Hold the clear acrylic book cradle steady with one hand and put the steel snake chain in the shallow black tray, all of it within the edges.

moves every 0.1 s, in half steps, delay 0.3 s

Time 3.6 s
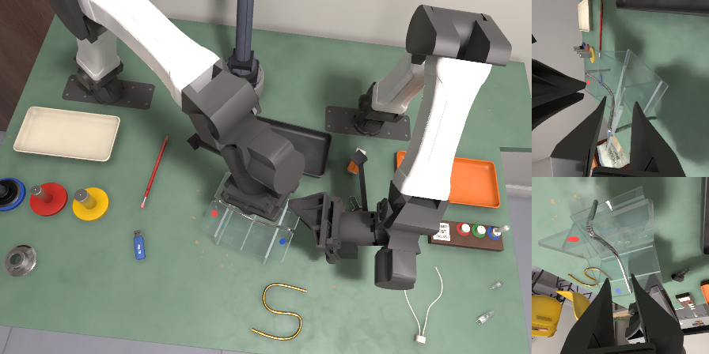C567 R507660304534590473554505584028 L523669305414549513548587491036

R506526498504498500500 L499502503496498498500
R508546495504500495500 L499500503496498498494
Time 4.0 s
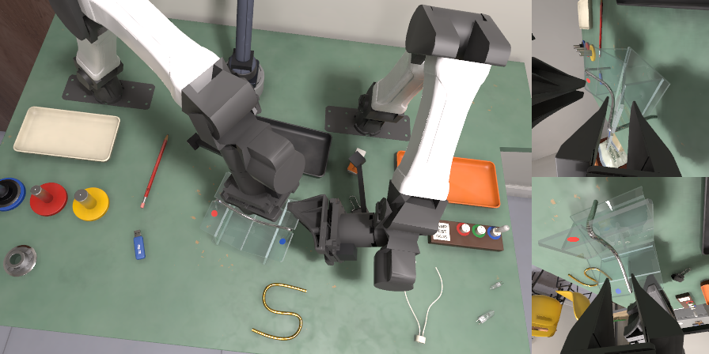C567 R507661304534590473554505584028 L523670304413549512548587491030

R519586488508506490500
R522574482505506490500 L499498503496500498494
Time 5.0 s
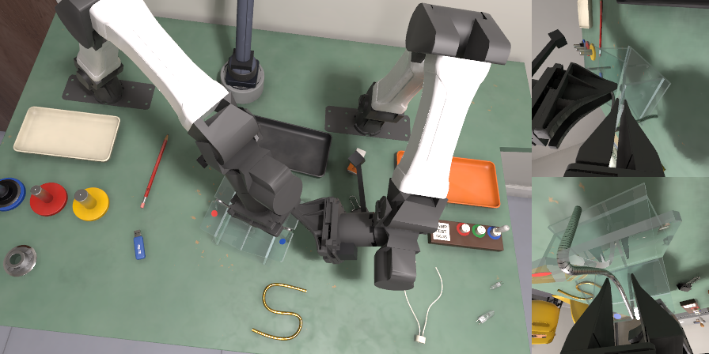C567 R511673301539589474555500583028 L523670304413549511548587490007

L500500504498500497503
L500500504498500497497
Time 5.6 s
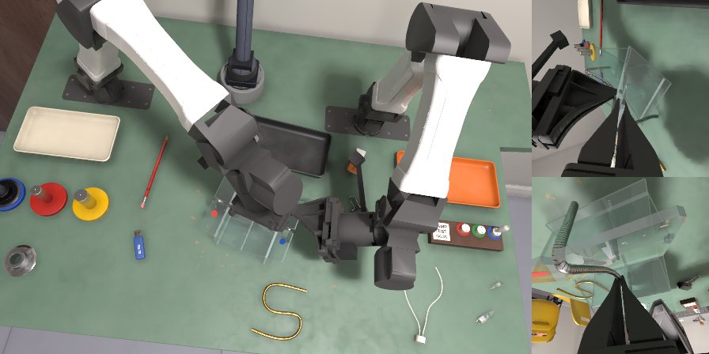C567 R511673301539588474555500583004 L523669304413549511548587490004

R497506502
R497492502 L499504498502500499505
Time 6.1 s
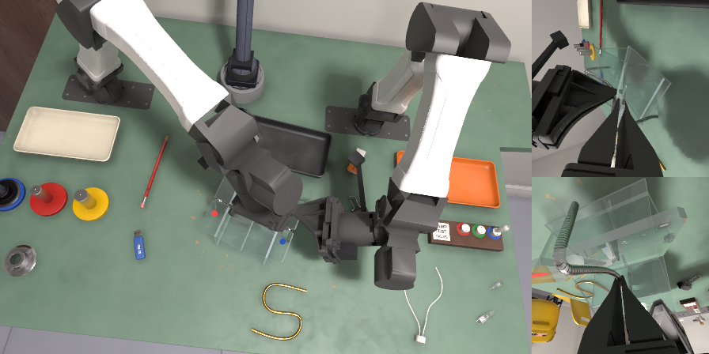C567 R511673301539588474555500583004 L523669304413549511548587490004

R502392503501502497500
R500374507498504497500
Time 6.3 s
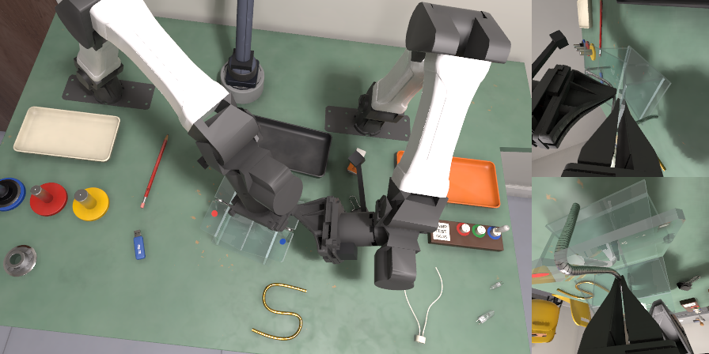C567 R511672301539589474555500583004 L523669304413549511548587490004

R495366510496504498500
R491358515494506499500
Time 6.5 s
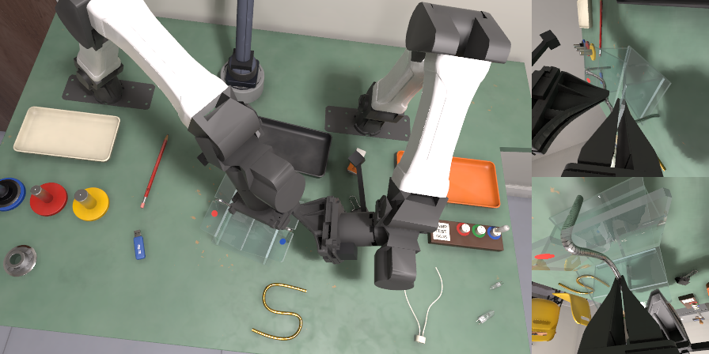C567 R512666300540588473556500583004 L523669304413549511548587490004

R492352517492506498500
R496360528489504497500
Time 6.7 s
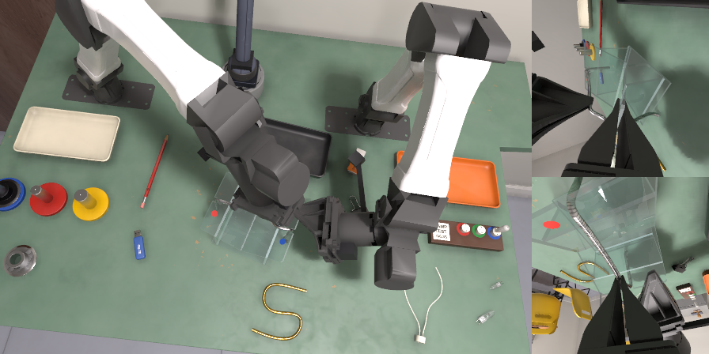C567 R513658300541587472556500583004 L523669304413549511548587490004

R503380543490500499500
R511412562495496503500
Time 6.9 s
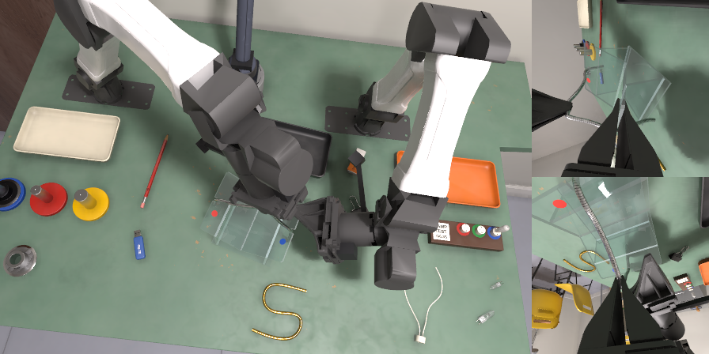C567 R513648300543585469557501582004 L523669304413549511548587490004

R517442579501490509500
R526470594506486513500
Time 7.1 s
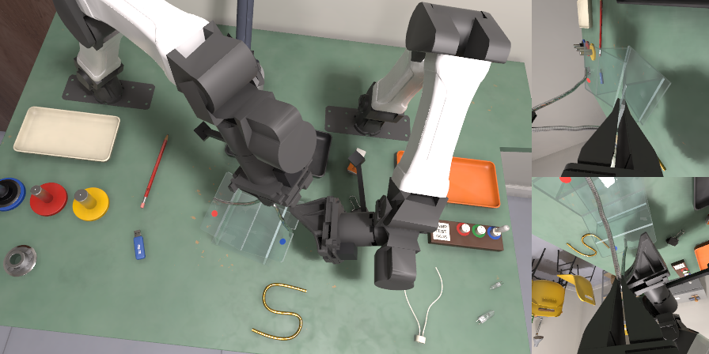C567 R514637300546582465557503582004 L523669304413549511548587490004

R538496606507482515500
R548524614509478518500
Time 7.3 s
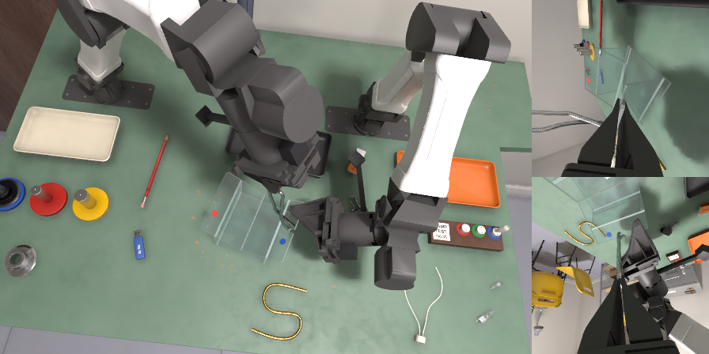C567 R516631304547581464555505583004 L523669304413549511548587490004

R551546619512476519500
R556554619512474519500
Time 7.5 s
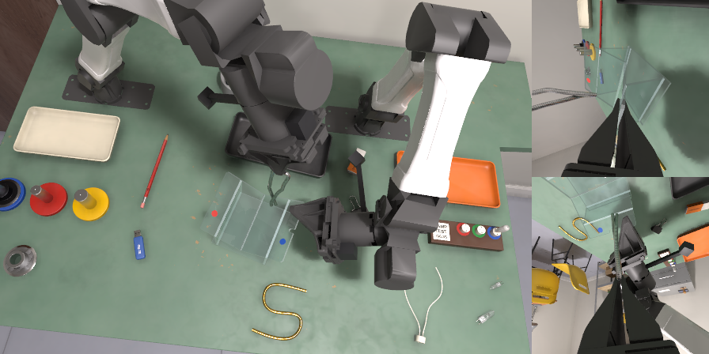C567 R518627310549581466551505586004 L523669304413549511548587490004

R556558611511474517500
R552562605510476515500
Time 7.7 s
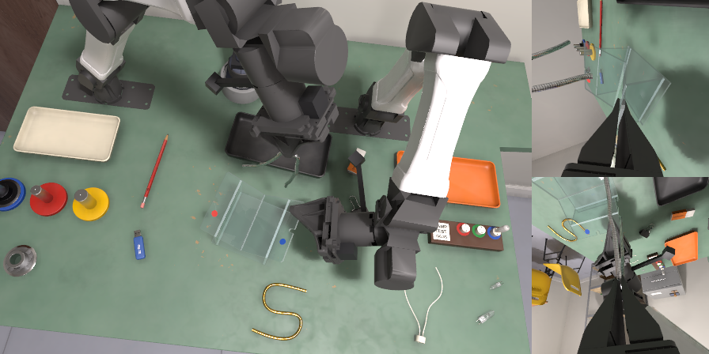C567 R522629319548583471546505589004 L523669304413549511548587490004

R546566596509478518500
R541562583508482516500
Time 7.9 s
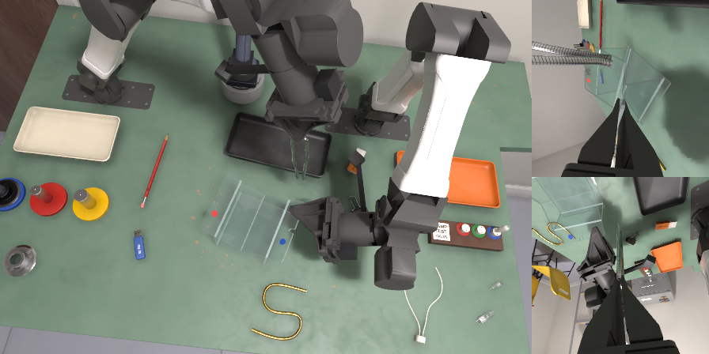C567 R526630327548584475539504592004 L523669304413549511548587490004

R538554568506486513500
R529542550505490508500
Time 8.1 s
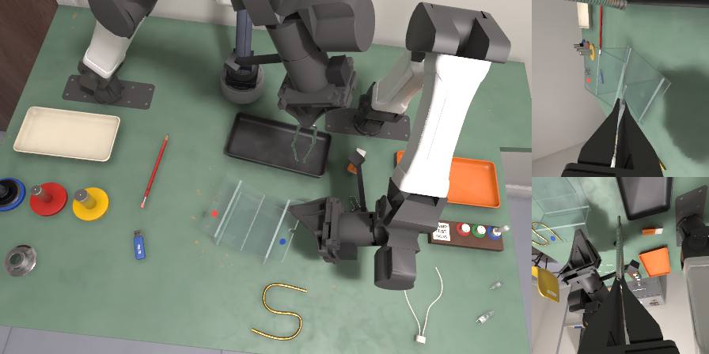C567 R530633334547586480533504594004 L523669304413549511548587490004

R520532535504494507500
R513524520
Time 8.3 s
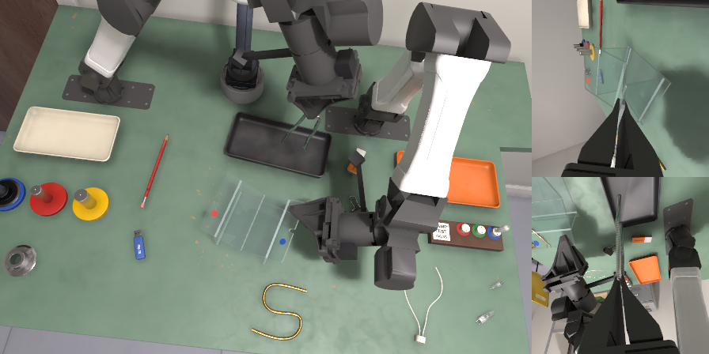C567 R532637339546587483529503596004 L523669304413549511548587490004

hold
hold
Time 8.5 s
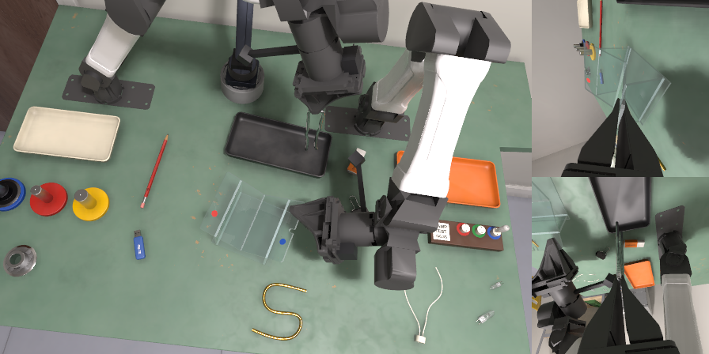C567 R534638342545588485526503596004 L523669304413549511548587490004

hold
hold
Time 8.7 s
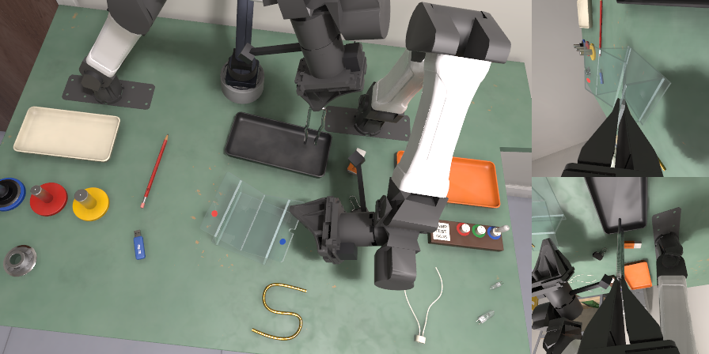C567 R534638343545588485526503597004 L523669304413549511548587490004

hold
hold
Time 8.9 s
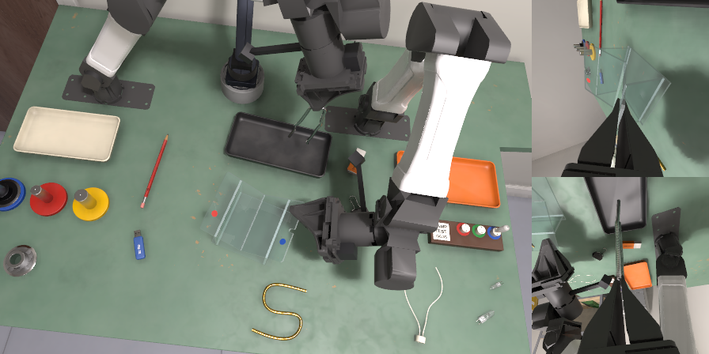C567 R534638343545588485526503597004 L523669304413549511548587490004

hold
hold
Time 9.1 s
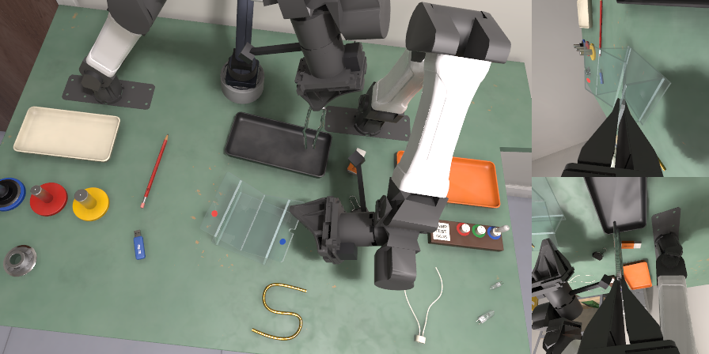C567 R534638343545588485526503597004 L523669304413549511548587490004

hold
hold
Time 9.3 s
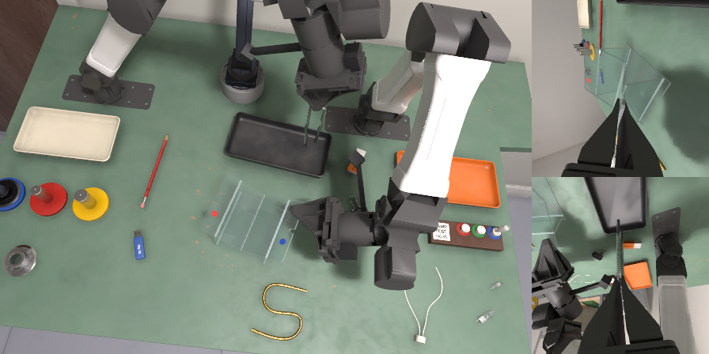C567 R534638343545588485526503597004 L523669304413549511548587490004

hold
hold
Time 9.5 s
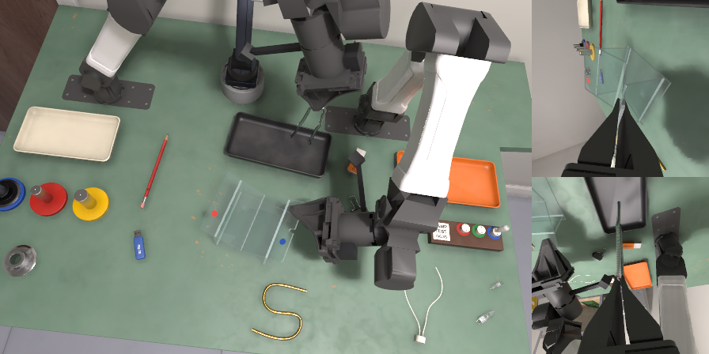C567 R534638343545588485526503597004 L523669304413549511548587490004

hold
hold
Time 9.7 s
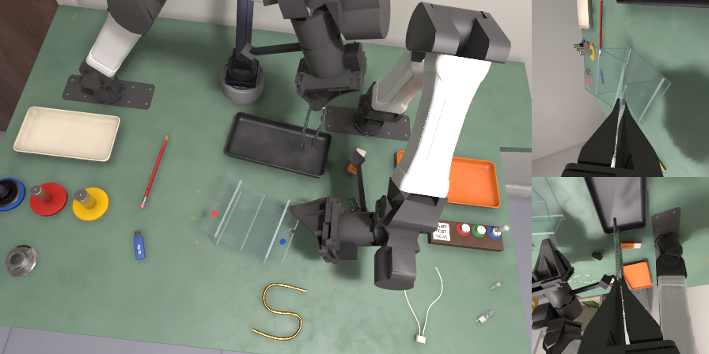C567 R534638343545588485526503597004 L523669304413549511548587490004

hold
hold
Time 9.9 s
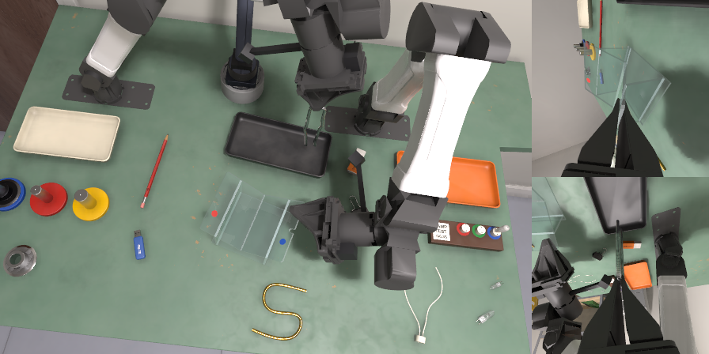C567 R534638343545588485526503597004 L523669304413549511548587490004

hold
hold
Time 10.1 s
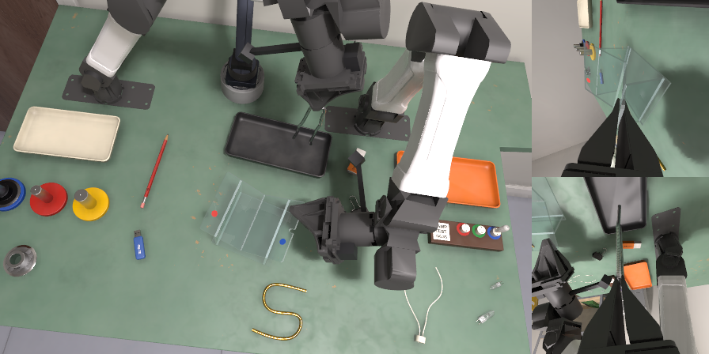C567 R534638343545588485526503597004 L523669304413549511548587490004

hold
hold
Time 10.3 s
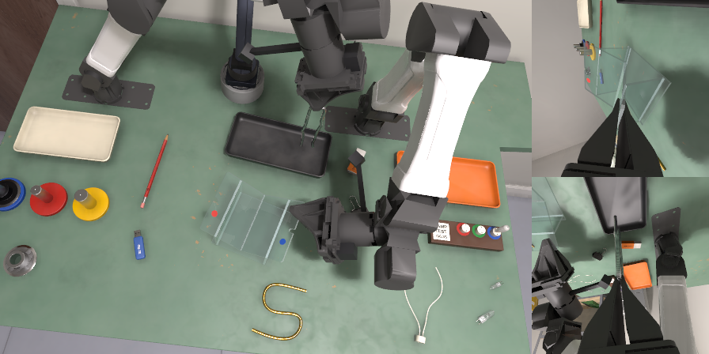C567 R534638343545588485526503597004 L523669304413549511548587490004

hold
hold
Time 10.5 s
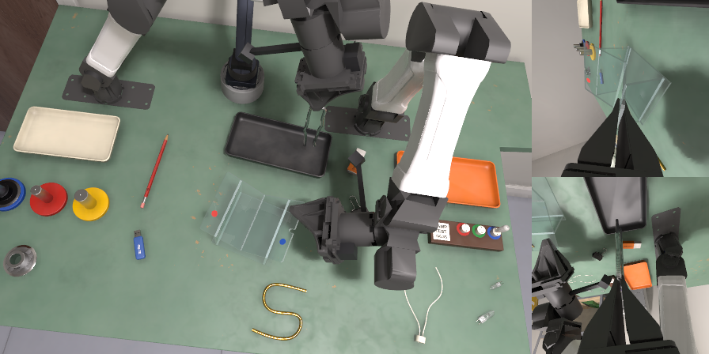C567 R534638343545588485526503597004 L523669304413549511548587490004

hold
hold
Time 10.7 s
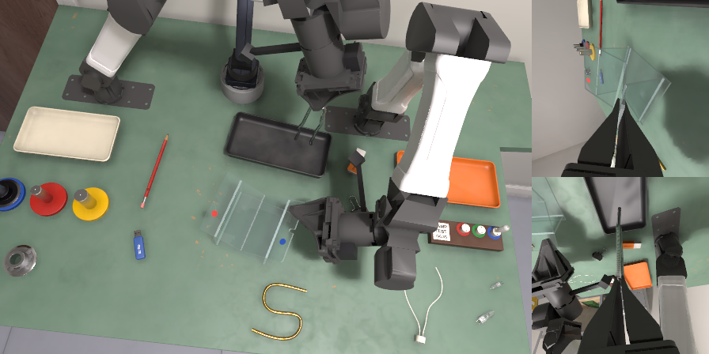C567 R534638343545588485526503597004 L523669304413549511548587490004

hold
hold
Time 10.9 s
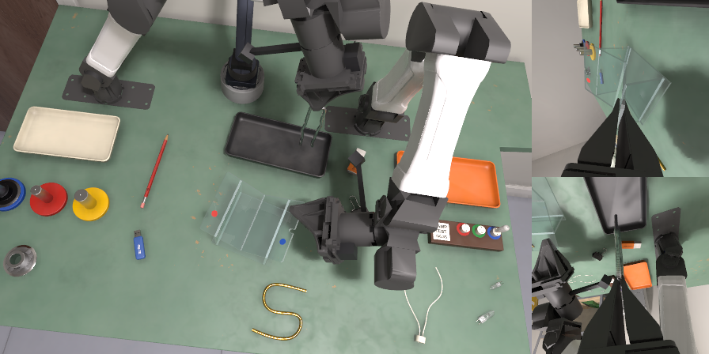C567 R534638343545588485526503597004 L523669304413549511548587490004

hold
hold
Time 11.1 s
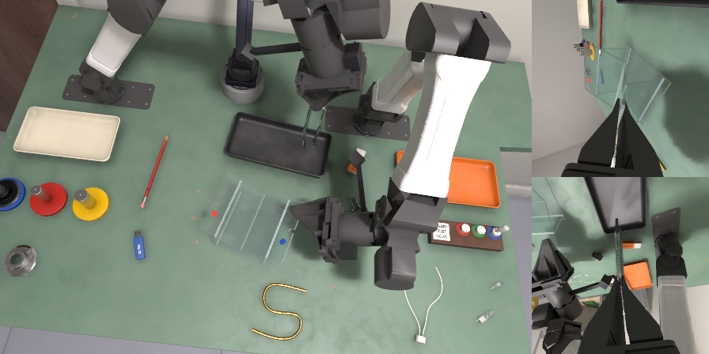C567 R534638343545588485526503597004 L523669304413549511548587490004

hold
hold
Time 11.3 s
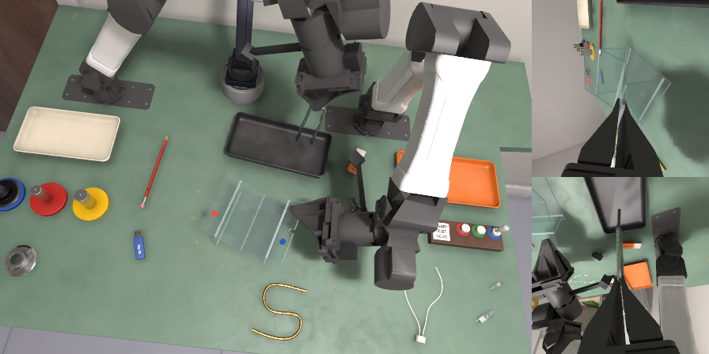C567 R534638343545588485526503597004 L523669304413549511548587490004

hold
hold
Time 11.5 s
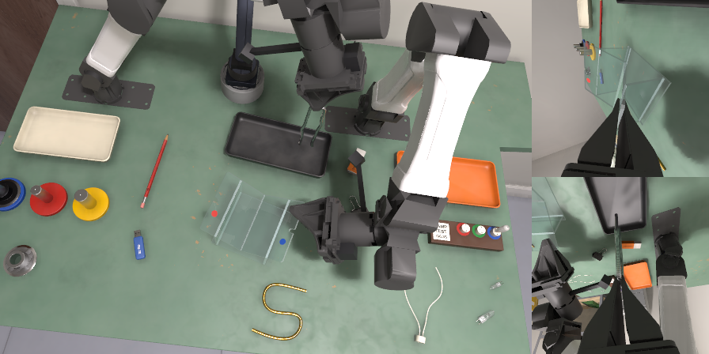C567 R534638343545588485526503597004 L523669304413549511548587490004

hold
hold
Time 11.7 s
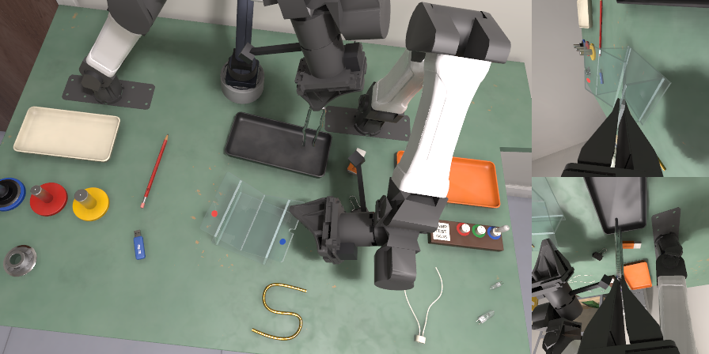C567 R534638343545588485526503597004 L523669304413549511548587490004

hold
hold
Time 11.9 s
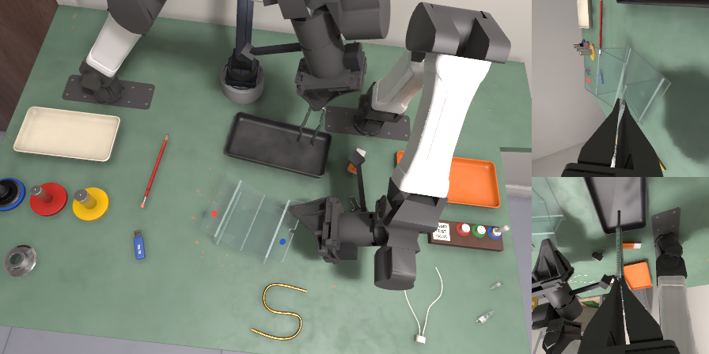C567 R534638343545588485526503597004 L523669304413549511548587490004

hold
hold
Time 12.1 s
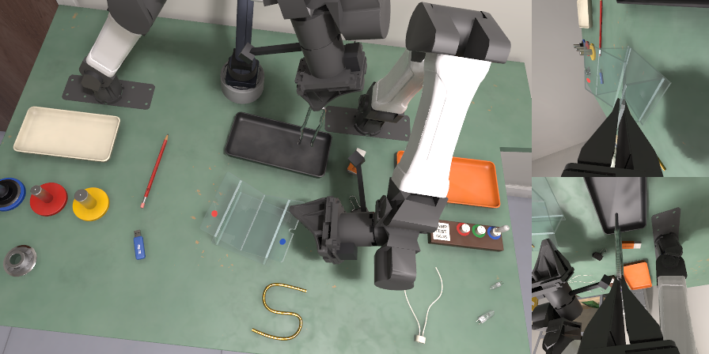C567 R534638343545588485526503597004 L523669304413549511548587490004

hold
hold
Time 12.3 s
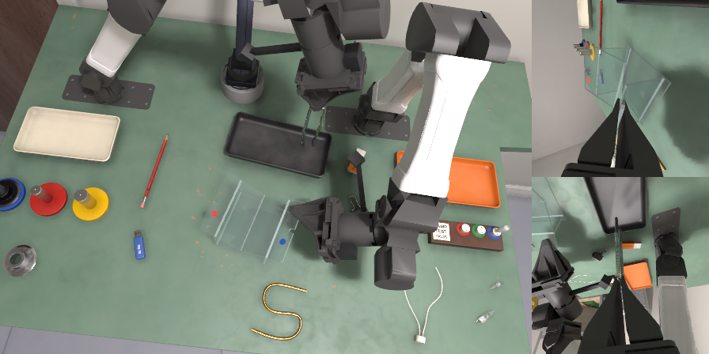C567 R534638343545588485526503597004 L523669304413549511548587490004

hold
hold
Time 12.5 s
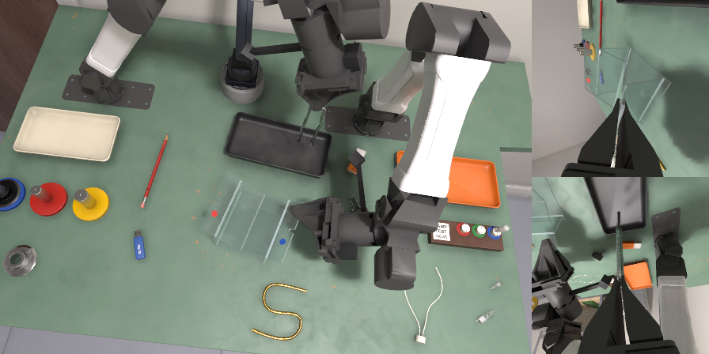C567 R534638343545588485526503597004 L523669304413549511548587490004

hold
hold
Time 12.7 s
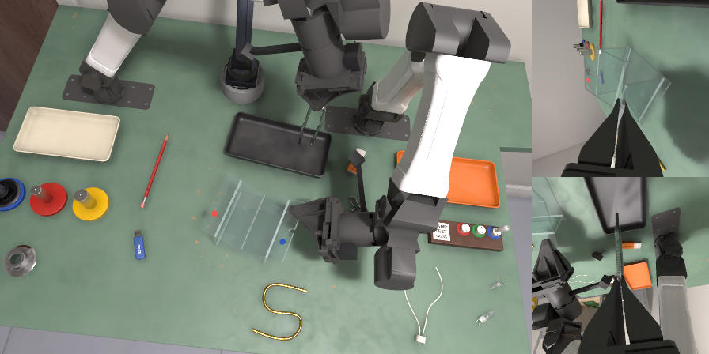C567 R534638343545588485526503597004 L523669304413549511548587490004

R507518503
hold
